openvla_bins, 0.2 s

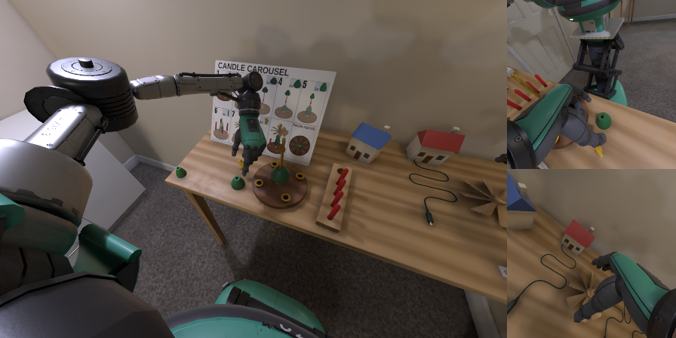R 606 17 388, 6 64 76, 38 -72 58, 96, tips 15 -12 123, 21 106 124, 4 107 125, -13 107 122, -28 104 102. L -43 -21 519, -31 73 61, -41 -68 61, 50, tips 15 -2 124, 15 -91 125, 6 -44 74, -10 -40 66, -22 -40 59. Base. Head 23 42. Camera 474, -6 -64 -76

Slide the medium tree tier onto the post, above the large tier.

128 128 128 128 128 128 255 128 128 128 128 128 128 128 128 128 128 128 128 128 128 128 122 148 137 129 139 141 134 128 128 128 128 128 128 128 128 128 128 128 128 128 128 128 128 128 128 128 128
